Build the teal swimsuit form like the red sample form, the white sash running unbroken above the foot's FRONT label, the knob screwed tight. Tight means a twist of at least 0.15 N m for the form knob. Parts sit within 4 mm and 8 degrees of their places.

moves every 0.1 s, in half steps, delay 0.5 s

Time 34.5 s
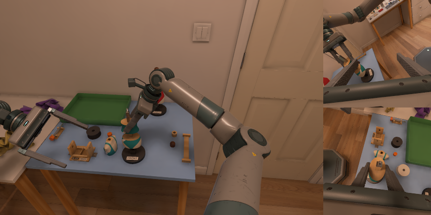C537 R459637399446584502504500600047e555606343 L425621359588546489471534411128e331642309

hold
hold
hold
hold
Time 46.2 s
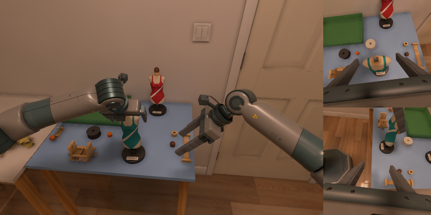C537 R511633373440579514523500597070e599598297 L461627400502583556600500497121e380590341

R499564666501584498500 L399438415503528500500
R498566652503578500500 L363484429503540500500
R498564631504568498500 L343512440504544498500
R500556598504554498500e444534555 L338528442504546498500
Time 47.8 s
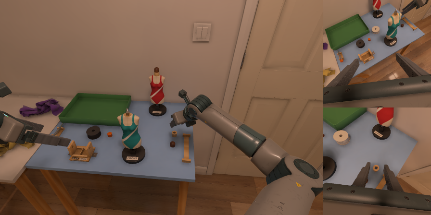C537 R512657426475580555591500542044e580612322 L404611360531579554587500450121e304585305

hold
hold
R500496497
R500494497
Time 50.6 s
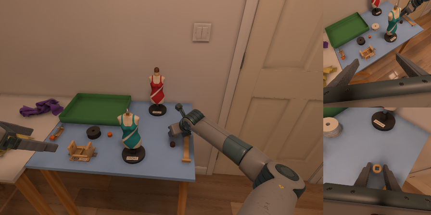C537 R510678431475580555591500541027e574621324 L400612357532579553586500448121e301584301

R494414495500496500500
R488384492500492500500
R476356485500486500500
R462340477500478500500
R442336463498466499500
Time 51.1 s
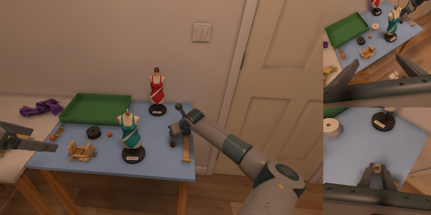C537 R510675431475580555591500542026e574620324 L400612357532579553586500448121e301584301

R424340453498454499500
R405350439498442499500
R390360428498432499500e468440543
R381368423498428499500e454446550
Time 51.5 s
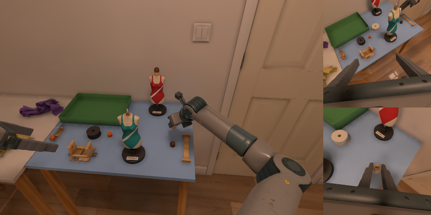C537 R508659430473580554589500545026e575615325 L400612357532579553586500448121e301584301

R379370419497426500500e446444554
R379372416499426502500e435448557
R382376416499426502500
R388398419500430503500
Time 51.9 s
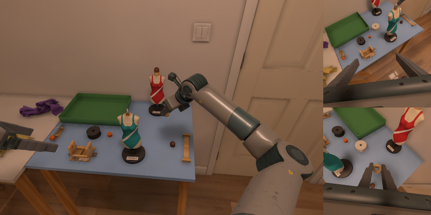C537 R496635424462580545576499565026e574606329 L400612357532579553586500448121e301584301

R398426422500434503500
R416462435500446503500 L500498497500502500500
R437488451500458503500
R461502469
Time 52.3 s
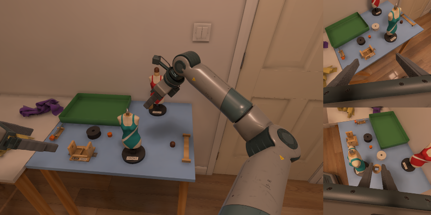C537 R476613410446581525542500591026e565595338 L400612357532579553586500448121e301585301

hold
hold
R498498496500498500500
hold
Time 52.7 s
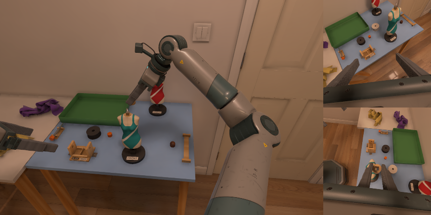C537 R462605400441580507512500599026e556592345 L400612357532579553585500448121e301585301

R500498497
R500500497
R500510497
R500520497501502498500
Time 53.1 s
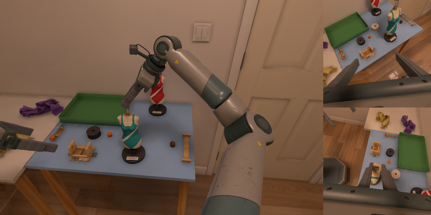C537 R459606398440580504506500600026e554593345 L400612357532579552585500448121e301585301

R500530497
R500534497
R500536497
R501536498
R501534498
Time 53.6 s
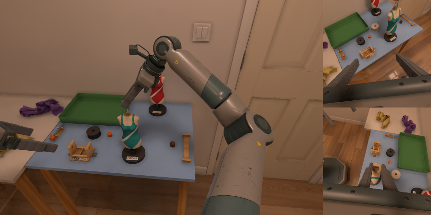C537 R459606398440580503506500600026e554593345 L400612357532579552585500448121e301585301

R501528498
R500520497
hold
hold
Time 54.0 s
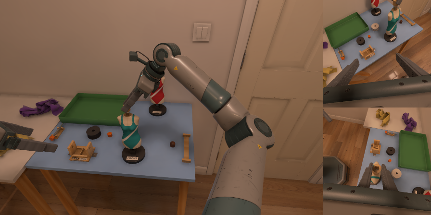C537 R459612398440580504507500600026e555596345 L400612357532579552585500448121e301585301

hold
hold
hold
hold
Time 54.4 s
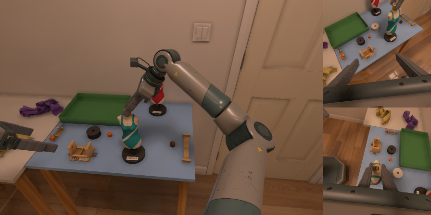C537 R459616398440580504507500600026e556598344 L400612357532579552585500448121e301585301

R501500498
hold
hold
R501500498500500500534
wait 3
R505486497
R514466496
R528438495
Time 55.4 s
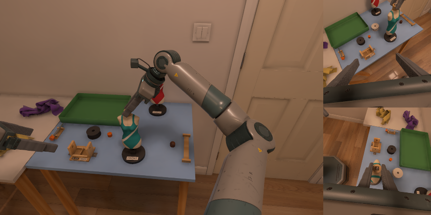C537 R459617398440580504507500600031e556599344 L400612357532579552585500448121e301585301

R545410494500498500500
R569432494499484492493
R595490497500462479500
R612562499503442466496
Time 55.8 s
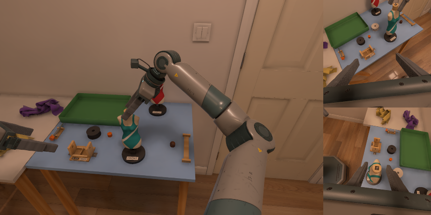C537 R459617398440580504507500600060e556599344 L400612357532579552585500448121e301585301

R618614504506430460500
R617640511511426457496e489508506
R613652519515424455500e493496505
R610654529520424456500e493498505
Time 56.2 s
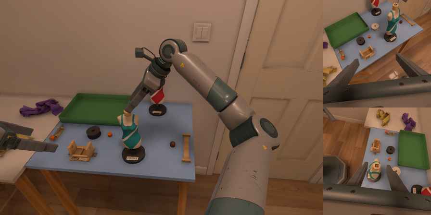C537 R465606398441581503505500600053e558593343 L400612357532579552585500448121e301585301

R604654542525426456500e490512505
R593644549527430460500e486524507
R579630552529436464500e493526502
R563604547526446470497e494528500
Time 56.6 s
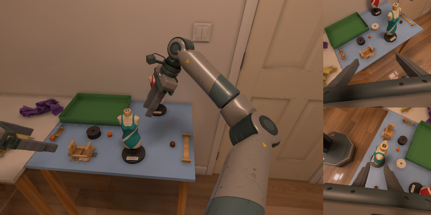C537 R482619399458590489473499596045e557593344 L400612357532579552585500448121e301585301

R548580536522458477500e498526499
R532550525517472486500e501516498
Re501510498
R508512507505492497500
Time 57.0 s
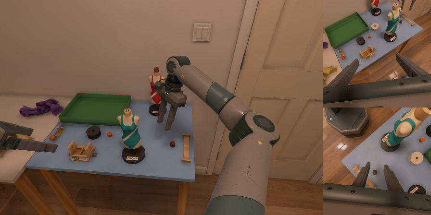C537 R500645406486598489435499576045e557595344 L400612357532579552585500448121e301584301

hold
R500500500
hold
hold
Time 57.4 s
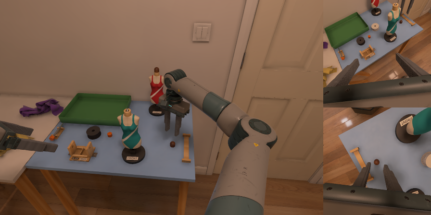C537 R507657411499600499420500559042e558597343 L400612357532579552585500448121e301585301

hold
hold
R500516497
R500536497
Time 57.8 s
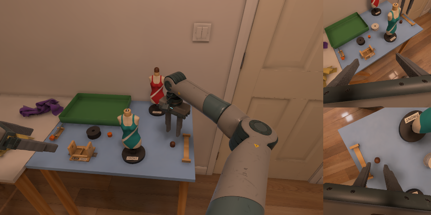C537 R508659412500600500418500557042e558598343 L400612357532579552585500448121e301585301

R500560497
R498576499
R498582499
R500580497
R501564498
R501548498
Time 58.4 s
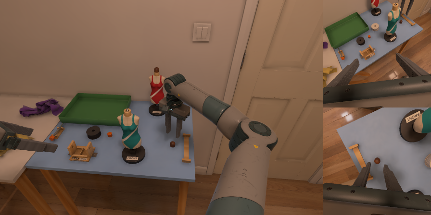C537 R508662412500600500418500558042e558599343 L400612357532579552585500448121e301585301

R500530497
hold
hold
hold
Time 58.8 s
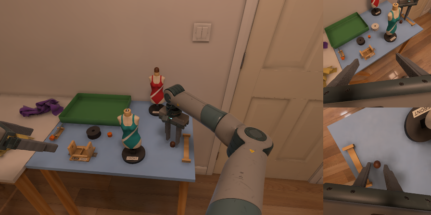C537 R508675412500600500418500558042e557606342 L400612357532579552585500448121e301585301

hold
R501498498500500500460
R501496498500500500460
R501496498500500500474
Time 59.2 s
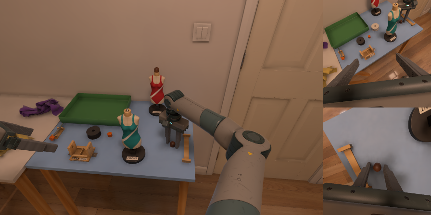C537 R508679412500600500418500558042e556607342 L400612357532579552585500448121e301585301

hold
R498494499
R498478499
R497456497
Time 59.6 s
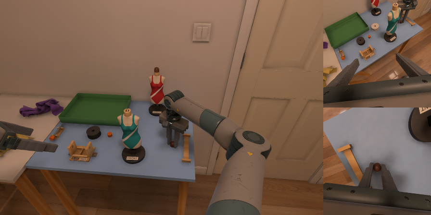C537 R508679412500600500418500557026e557607342 L400612357532579552585500448121e301585301

R496422499500498500500
R493394496500492500500
R485368495501484498500
R476350495501474498500
R461340496503460497500
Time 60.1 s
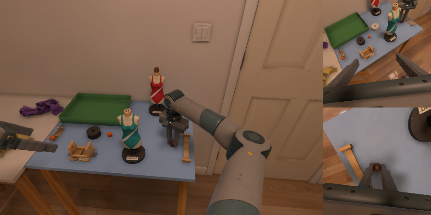C537 R508677412500600500418500558026e557606342 L400612357532579552585500448121e301585301

R447340494504446498500
R436354492504432498500
R427368490504424498500
R421380487504420498500e453420520
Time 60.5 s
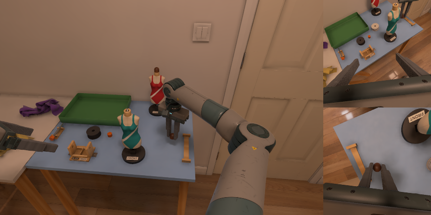C537 R507662412500600501416500554026e557601343 L400612357532579552585500448121e301585301

R415384485504418498500e450412518
R409382477503416500500e449402514
R403378469500418500500e439402513
R398378459497420500500e430396511
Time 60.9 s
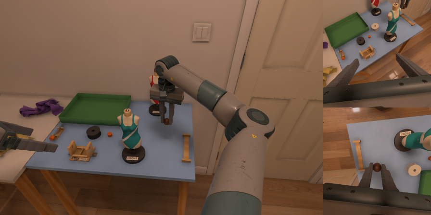C537 R499639411501600503404500528026e554590346 L400612357532579552585500448121e301585301

R397382451496426499500e424402508
R401400449494432498500e422408504
R412420452495440496500e426426502
R429448460495452496500e439450503
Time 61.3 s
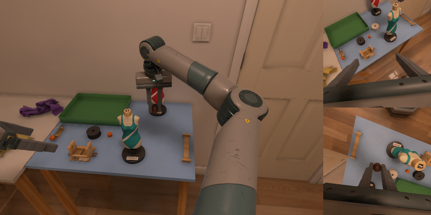C537 R485621409500600505401500484026e547577349 L400612357532579552585500448121e301585301

R448470468497464497500
R467484480
R484494488497488500500
hold
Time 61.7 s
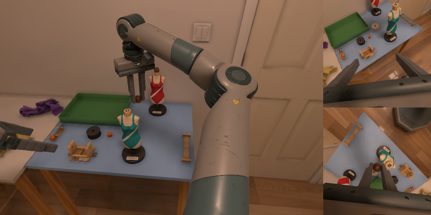C537 R468603402499600502417500444026e534558350 L400612357532579552585500448121e301585301

R500498497
hold
hold
R503514497
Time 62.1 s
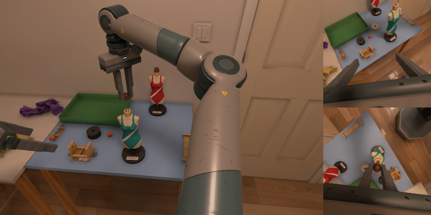C537 R461599398500600500427500432026e528554351 L400612357532579552585500448121e301585301

R503530497
R503544497
R501548498
R501544498
R500540497
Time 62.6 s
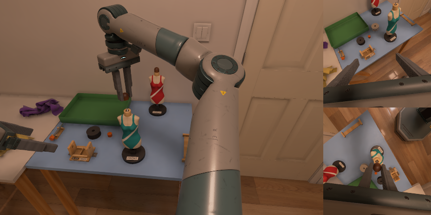C537 R461599398500600500428500431026e528555351 L400612357532579552585500448121e301585301

R501532496
R503524497
R501518498
R501516498
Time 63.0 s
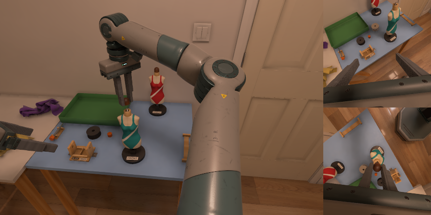C537 R461606398500600500427500431026e529558351 L400612357532579552585500448121e301585301

hold
hold
hold
hold
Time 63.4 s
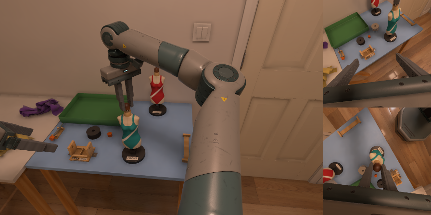C537 R461611398500600500428500431026e531561352 L400612357532579552585500448121e301585301

R500498497502546501500
R500498497500592500500
R500498497500630500500e498486496
R500498497500646500500
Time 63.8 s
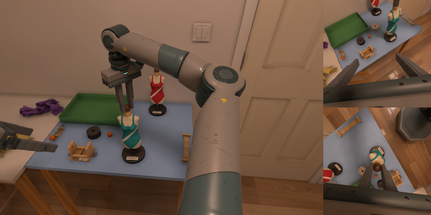C537 R461613398500600500428500431026e531562352 L400612357532579552585500448121e301585301

R501498498500652500500
R501498498502654501500
R501498498500654500500
R501498498500654500500e495482496
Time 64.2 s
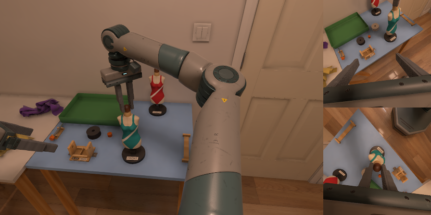C537 R461613398500600500412500452026e531562352 L400612357532579552585500448121e301585301

R501498498500656500500
R501498498502656501500
R501498498502656501500
R501498498502656501500
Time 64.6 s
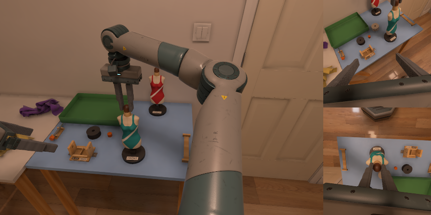C537 R461613398500600500404500529026e531559351 L400612357532579552585500448121e301585301

R501498498500656500500e491478495
R501498498500656500500
R501498498502656501500
R501498498502656501500
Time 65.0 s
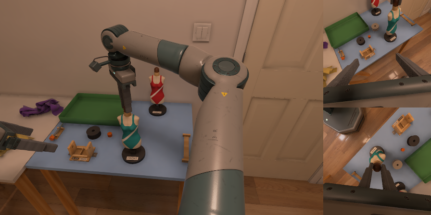C537 R461613398500600500456500590026e531556350 L400612357532579552585500448121e301585301

R501498498502654501500
R501498498500654500500e490476494
R501498498500654500500
R501498498500656500500
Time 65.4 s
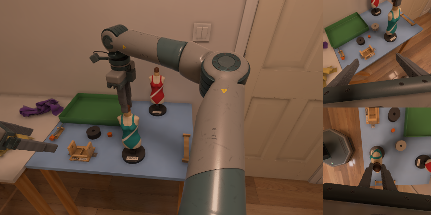C537 R461613398500600500546500589026e531552349 L400612357532579552585500448121e301585301

R501498498502656501500
R501498498502656501500e489472491
R503498497502656501500
R501498496500656500500
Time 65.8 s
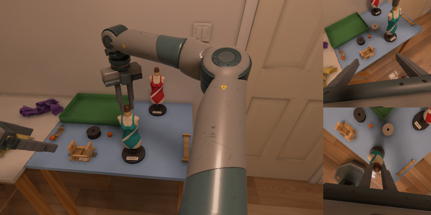C537 R461613398500600500593500537026e530550348 L400612357532579552585500448121e301585301

R500498497502656501500
R500498497502656501500e482468490
R501498498500656503500
R501498498500648503500
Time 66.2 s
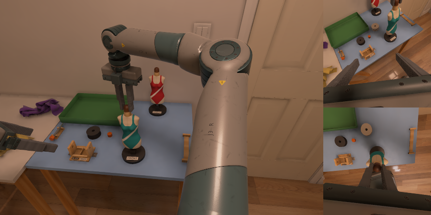C537 R461613398500600500586500448026e529544346 L400612357532579552585500448121e301585301

R501498498500610503500
hold
R501498498500528500500
hold
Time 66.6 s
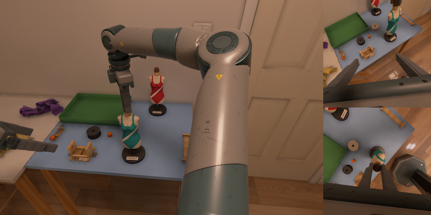C537 R461613398500600500530500405026e528540345 L400612357532579552585500448121e301585301

R501498498500504500500
hold
hold
R501498496500500500511
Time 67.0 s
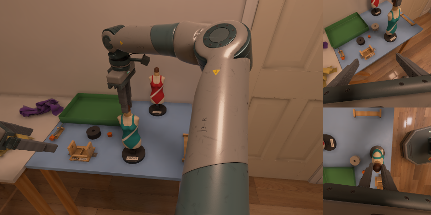C537 R461613398500600500475500403026e527536343 L400612357532579552585500448121e301585301

hold
R501498496500494500500
R501498498500456500500
R501498498500410500500
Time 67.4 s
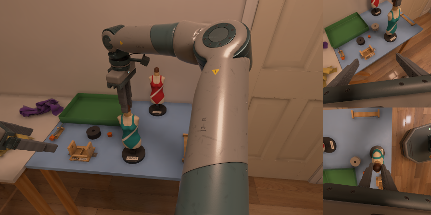C537 R461613398500600500472500404026e526536343 L400612357532579552585500448121e301585301

R501500498500374500500
R501500498500354500500e505534515
R501500498501348498500
R501498498501346498500
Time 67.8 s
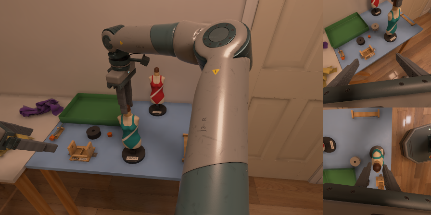C537 R461613398500600500473500404037e526536343 L400612357532579552585500448121e301585301

R501496498501346498500
R501498498500346500500
R501498498500344500500
R501500498500344500500e502530513
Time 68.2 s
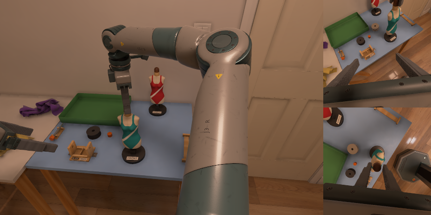C537 R461613398500600500535500406037e528540345 L400612357532579552585500448121e301585301

R501498498500344500500
R500498497500344500500
R500498497500344500500
R501498498500346500500
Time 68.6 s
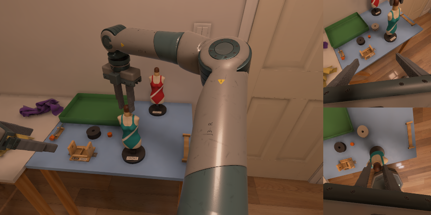C537 R461613398500600500596500472037e529546347 L400612357532579552585500448121e301585301

R503498497500346500500
R503498497500346500500e498524509
R501498496500344500500
R501498498500344500500
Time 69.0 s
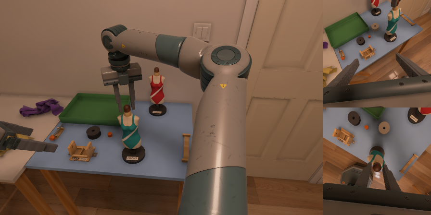C537 R461613398500600500586500551037e530550348 L400612357532579552585500448121e301585301

R501498498500344500500
R501500498500344500500
R501498498500344500500e493518508
R501498498500344500500
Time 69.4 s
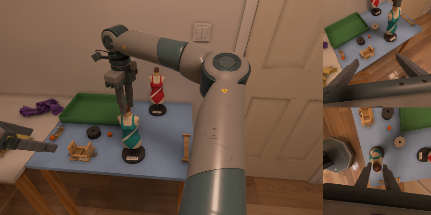C537 R461613398500600500531500595037e531553349 L400612357532579552585500448121e301585301

R501498496501346498500
R500498497501346498500
R500498497501346498500
R501498498500344500500
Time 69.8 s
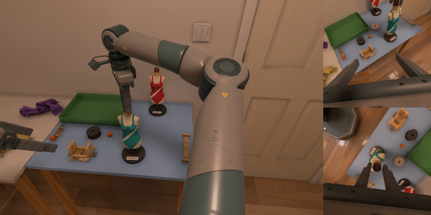C537 R461613398500600500451500587037e531556350 L400612357532579552585500448121e301585301

R501498498500344500500e495516506
R501498498500352500463
R503498497501390498500
hold
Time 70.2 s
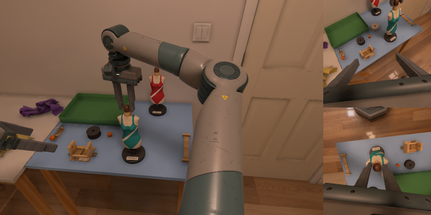C537 R461613398500600501401500514037e531560351 L400612357532579552585500448121e301585301

hold
R501498498500498500500
R501500498500542500500
R501500498500590500500
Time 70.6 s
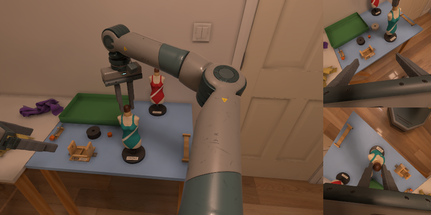C537 R461613398499600500415500447026e531561352 L400612357532579552585500448121e301585301

R501500498500626500500
R501500498500646500500e494484498
R501500498500652500500
R501500498500656500500
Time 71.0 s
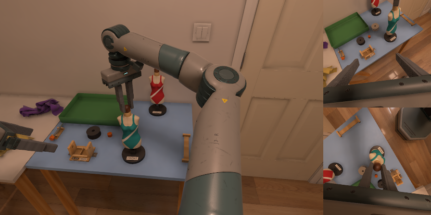C537 R461613398500600500426500433026e531562352 L400612357532579552585500448121e301585301

R501500498500656500500
R501500498500656500500
R503500497500656500500e495482496
R503500497499656502500
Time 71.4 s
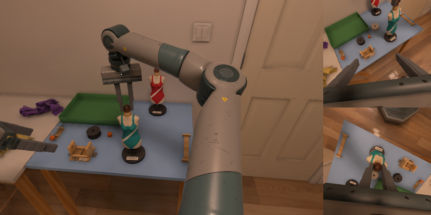C537 R461613398500600500401500489026e531561352 L400612357532579552585500448121e301585301

R501500496499656502500
R500500497500656500500
R500500497500656500500e491478495
R501500498500658500500
